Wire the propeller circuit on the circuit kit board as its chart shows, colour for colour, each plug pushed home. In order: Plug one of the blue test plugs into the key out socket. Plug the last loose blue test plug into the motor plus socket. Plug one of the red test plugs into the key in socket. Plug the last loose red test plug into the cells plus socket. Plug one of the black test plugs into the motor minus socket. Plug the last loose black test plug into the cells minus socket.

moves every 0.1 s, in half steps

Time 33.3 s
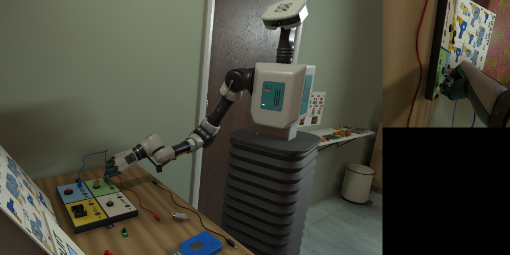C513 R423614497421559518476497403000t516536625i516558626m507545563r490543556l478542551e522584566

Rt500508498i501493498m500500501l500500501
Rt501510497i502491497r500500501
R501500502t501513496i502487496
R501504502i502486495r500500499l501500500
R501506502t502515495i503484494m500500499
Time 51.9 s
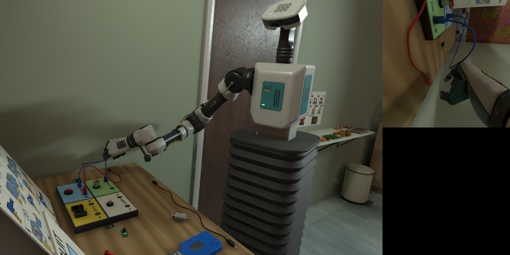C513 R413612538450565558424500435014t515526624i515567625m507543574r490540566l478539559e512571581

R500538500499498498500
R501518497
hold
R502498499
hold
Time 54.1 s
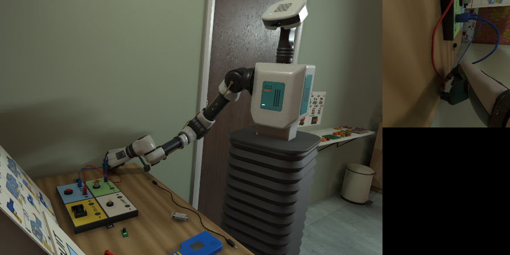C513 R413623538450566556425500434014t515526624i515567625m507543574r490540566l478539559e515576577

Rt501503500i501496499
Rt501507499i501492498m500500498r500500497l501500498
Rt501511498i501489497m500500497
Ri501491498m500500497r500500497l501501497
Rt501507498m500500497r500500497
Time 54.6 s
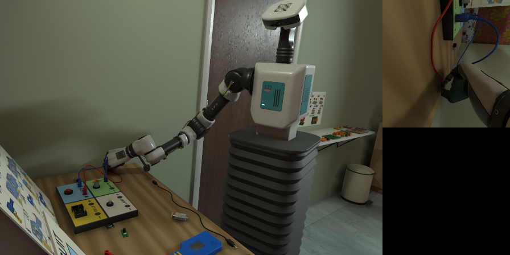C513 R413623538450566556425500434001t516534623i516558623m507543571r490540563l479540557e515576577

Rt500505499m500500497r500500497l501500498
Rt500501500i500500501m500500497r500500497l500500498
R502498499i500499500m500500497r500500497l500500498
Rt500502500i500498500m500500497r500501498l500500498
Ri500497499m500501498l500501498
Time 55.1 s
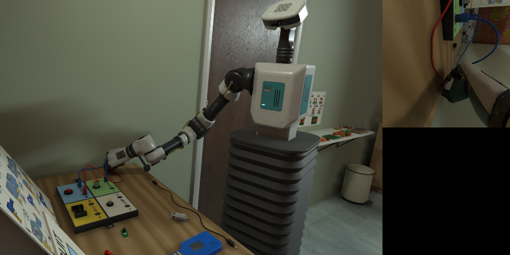C513 R413623538450566556425500434002t515534623i516558624m507544566r490541559l479540553e515576577

hold
Rt500503499i500497499r499501499
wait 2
Rr500501500
R502496499
R505484502
R511466504
R518436504500506504500
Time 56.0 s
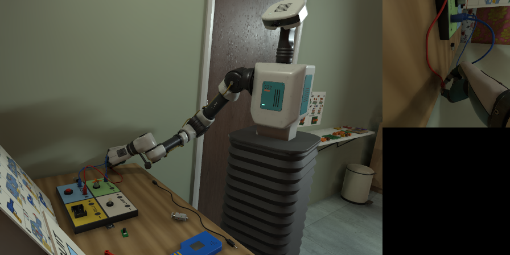C513 R414619539450566556425500434002t515534623i516558624m507545565r490542558l478541552e514574579

R522410504497514508500
R521388498494528514500t500504499i500496499
R516374492488542520500t501505499i501495499m500500499r500500499
R507368483483552520500t501507498i501493498r500501498l500501499
R499366476479552517500t501508498i501492498m500500498
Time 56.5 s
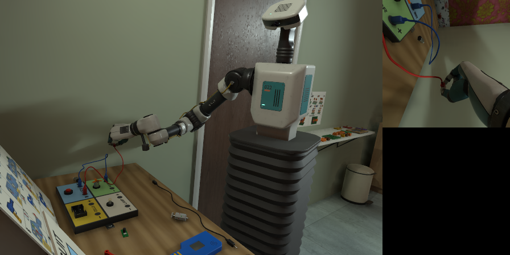C513 R418590537460566564409483461001t515535623i516558624m507545564r490543557l478542552e508568582

R493368468473548513500t501510497i502491497
R486368462469544513500t501511496i502490496
R479372454466536513500t501511497r500500499
R478376446464528513500i501489496
R475386437463522516500t501509497i501491497
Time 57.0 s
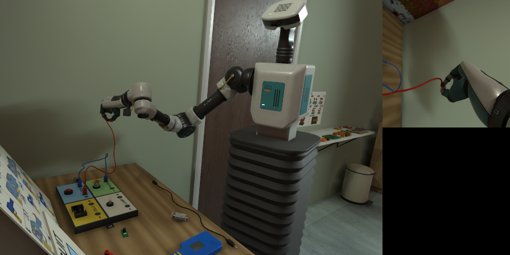C513 R414562528472579554405468497001t515535623i516557624m507545563r490543556l478542551e496569556

R470396428462518517500t501505499i501495499
R467410416462516517500t501504499i501496499
R463420409459516516500t501506498i501494498
R460430399455514514500t501508498i501493498
R461442396454514510500t501509497i501491497
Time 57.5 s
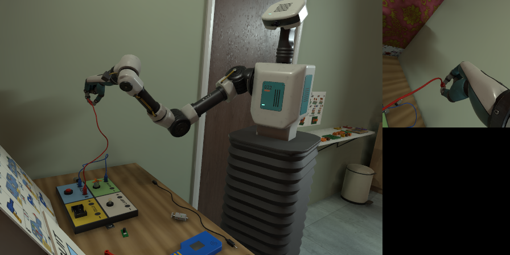C513 R404539501468592524412462527001t515535624i517558625m507545563r490543556l478542551e489559521

R465458390454514507500t501510497i501490497
R469476386455514509500t501512497i501488496
R478506386459514507500
R486534388463514507500t502513496i502487495
R501564403470516506500
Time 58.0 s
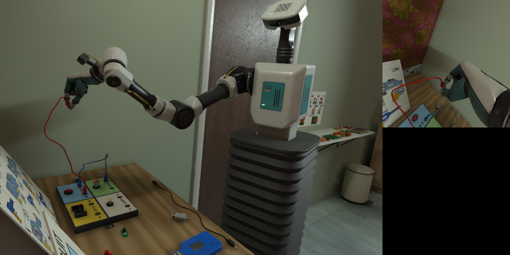C513 R398540471464593495419472551000t515536624i516557625m507545563r490543556l478542551e491546499

R513586419472518507500
R523604435471518510500
R531610446471518513500t501508497i501492497l500500499
R540612455471518514500t501504499i501495499
R548612462471518514500m499500501r500500501l501500501
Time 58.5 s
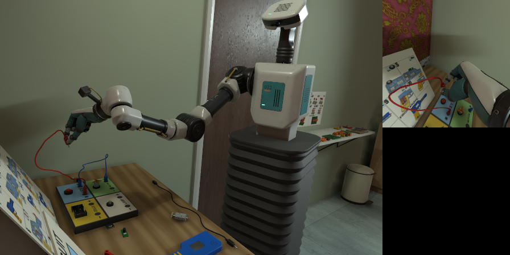C513 R403565456455587480429480568001t515535624i516558625m507545563r490543556l478542551e502557495

R560610472471518513500
R571606485470516511500m500500502l501499502
R575604498471516505500
R571602507474514502500
R553596507479510499500
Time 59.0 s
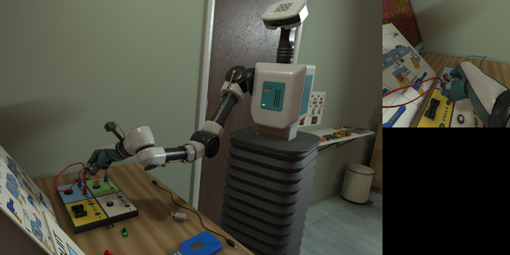C513 R421596453446576465442496581002t515534624i516558625m507544565r490543557l479541552e519575501

R531586504487506500500
R514564502493504499500
R507544501
R503518501
hold
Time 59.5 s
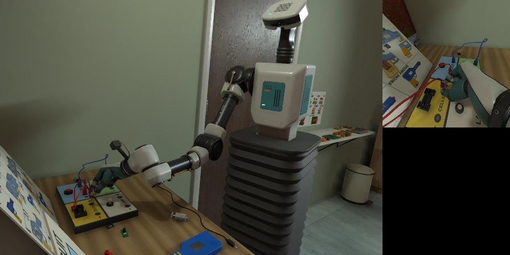C513 R424609453445575463444500583002t515534624i516557625m507544565r490543557l479541553e523579504

hold
R503496501
hold
hold
hold
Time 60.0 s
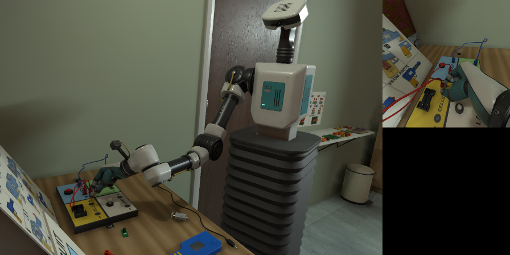C513 R424609453445575463444500583002t515534624i516557625m507544565r490543557l479541553e523579504

hold
hold
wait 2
R503498501499500503500
R505502502497500504500
R505506502495500507500
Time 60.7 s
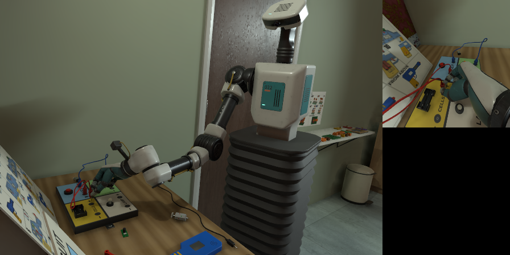C513 R424610453444574463444500583002t515534624i516557625m507544565r490543557l479541553e523579504

R505504502493500508500
R504506503494500505500
R503504501
R503504501
R503502501501500502500
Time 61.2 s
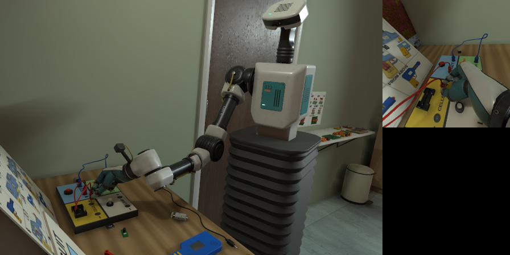C513 R424611453442571460444501583002t515534624i516557625m507544565r490543557l479541553e524580506

R503504501
R502502499
R502502499
R502502499
R503502501
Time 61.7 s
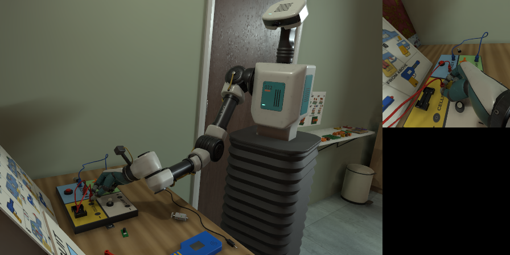C513 R424613453441571460444500583002t515534624i516557625m507544565r490543557l479541553e524580506

hold
hold
Rt501507498i501494498
R503500501t501513496i501489496
R502502499499500498500t502520493i503482492m500500499
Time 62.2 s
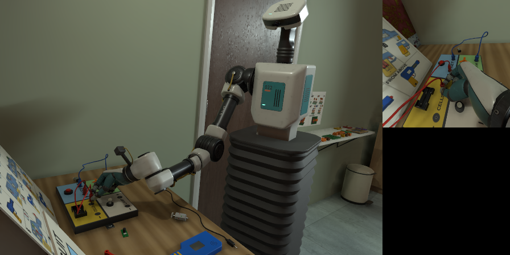C513 R424614453441570460444501583001t516535624i516557625m507544565r490543557l479541553e524580506

R502504499t502523491i504479490l500501499
R502506499t503525489i505476488m500500498r500500499
R503508501i505477489
R503508501l500500499
R503512501
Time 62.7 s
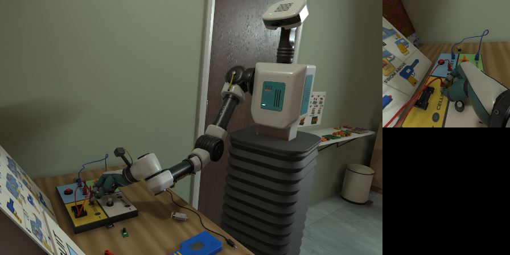C513 R424615453442571460444501583000t516536624i516556625m507545563r490543557l478542551e524580506

R502514499
R504518498
R502520499
R502518499t501524490m500501500
R502520499
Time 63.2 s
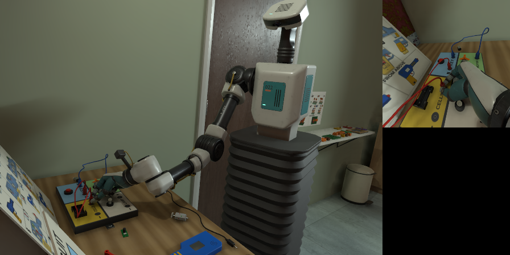C513 R424617453441570459444501583000t517536624i516556625m507545563r490543556l478542551e524580506

R502524499
R502528499
R500498500501500497500
R502492499
hold
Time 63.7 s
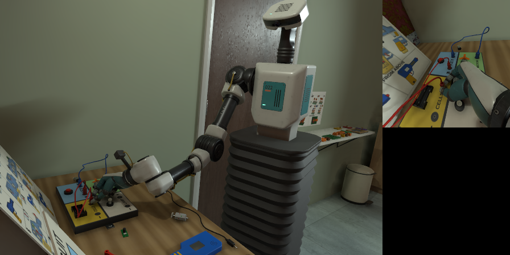C513 R424617453442571460444501583000t517535624i516556624m507545563r490543556l478542551e524580506

hold
R502496499
hold
Rt501518493i503484493m500500499r500501499
R503496501t500510497i501491497
R503492501t500501500i500499500m500500501r500499500
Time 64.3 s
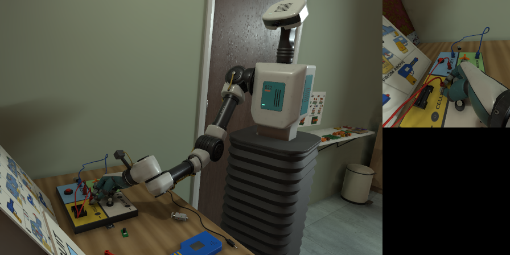C513 R424617453442571460444501583001t517535624i516557625m507545562r490543556l478542551e524580506

Rt500498500i500501500m500500501r500499501
R502492499t500497500i499503500
R505488502t500493500i500507500m500500502r500499502l500499501
R512478505t499493500i499509500m500499505r500499504l500498504
R521462512t499496500i500506500m499498507l500499503
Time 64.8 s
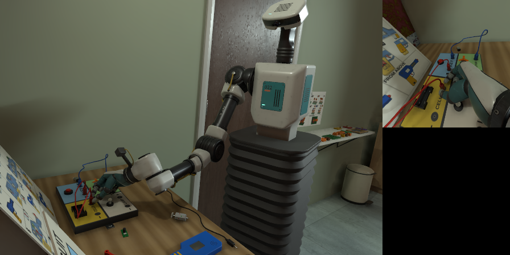C513 R425615454442571460444501583012t517528624i516564625m507545566r490541558l478541552e525581507

R527438518t499499500m499500504r500497504l501499505
R530424519504496500500m500500502r500499505
R528414520515488499500t499500500m500500502l500500503
R527420522526480498500i499500500m500500502r500501503l500500502
R530432529533472499500m500500502
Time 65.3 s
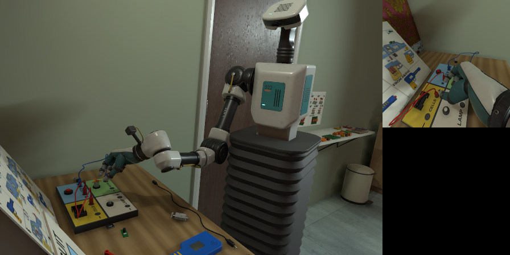C513 R432595460447576463436492576014t515527624i515567625m506544571r490540565l478540558e530584510

R535450538537470497500m500500502
R539464547538468496500m500500502l501500501
R541472551541468497500m500500502
R544482556545466495500
R544486556545466495500
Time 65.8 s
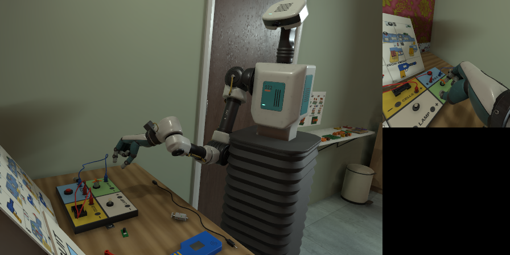C513 R441589472457587477418473551014t515527624i515567625m507544574r490540566l479540559e535589520

R545490558546464495500
R545492558546464495500
R544496561546464495500
R543502559546464495500
R541508560546462495500
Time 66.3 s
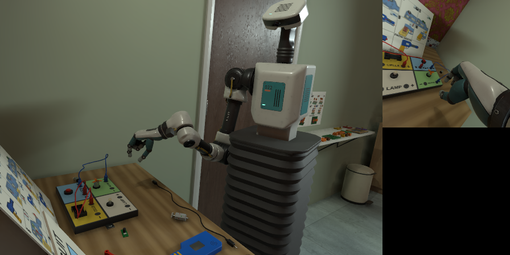C513 R453589490464593504407464503014t515527624i515567625m507544574r490540566l479540559e541593534

R540518558545462495500
R540526558545462495500
R542536553544462494500
R541544546546462493500
R539552538546464490500
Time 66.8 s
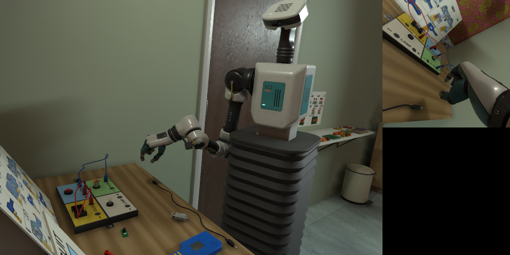C513 R463598505463588529412476459014t515527624i515567625m507544574r490540566l479540559e550593553

R538560530546466490500
R535568520545470491500
R531572513541474493500
R521566507531480495500
R510550502517490498500
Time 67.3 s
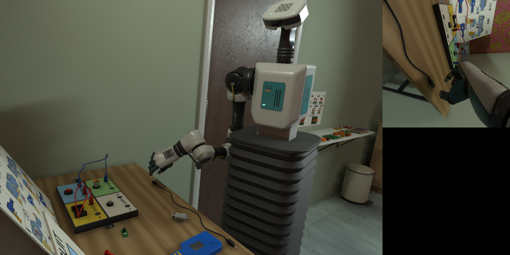C513 R470613511459578548423498436014t515527624i515567625m507544574r490540566l479540559e562592558

R504530498
R502512499
hold
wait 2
R501500497
R500504496
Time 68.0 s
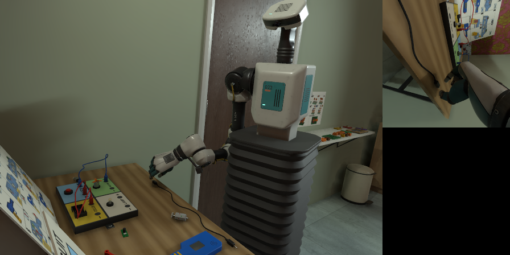C513 R470618511458577549424500435014t515527624i515567625m507544574r490540566l479540559e563592558

R501506493
R501508493499502498500
R502508495
R501510497
R501510497
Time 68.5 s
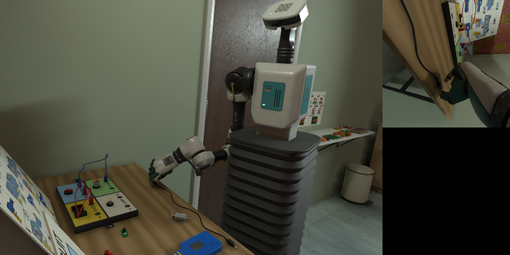C513 R470620510459577549423500436014t515527624i515567625m507544574r490540566l479540559e563592557

R500508500
R502508499
R502506499
R501506497
R501504497
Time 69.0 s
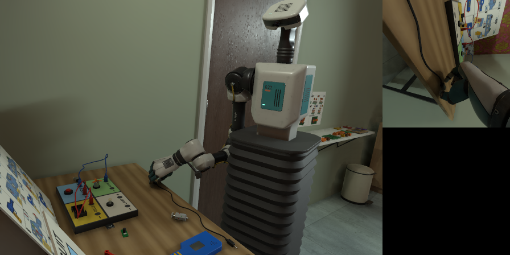C513 R470623510459577549423500436014t515527624i515567625m507544574r490540566l479540559e563592557

R501502497
R502496499
R500496500
hold
hold
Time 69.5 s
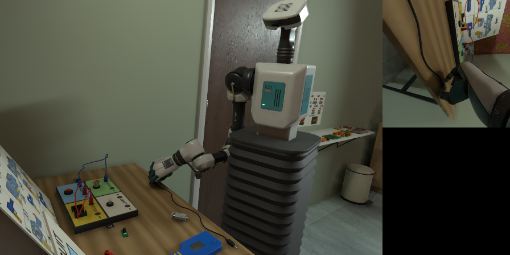C513 R470623510459577549423500436014t515527624i515567625m507544574r490540566l479540559e563592557

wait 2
Rt500505500i500496500
hold
Rt500505500i500496500
Rt500504500i500496500
Rt500504500i500496500
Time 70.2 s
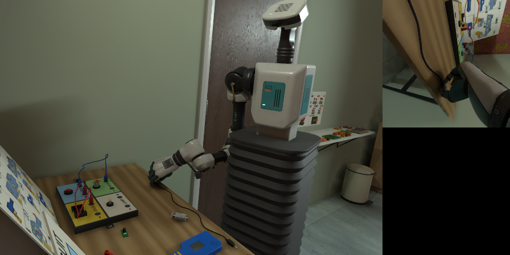C513 R470623510459577549423500436006t515532624i515562625m507544574r490540566l479540559e563592557

Rt500504500i500495500
Rt500504500i500495500
Rt500501500i500498500
R502500499t501505498i501495498
Rt501509497i502491497m500500497r500500497l500500498
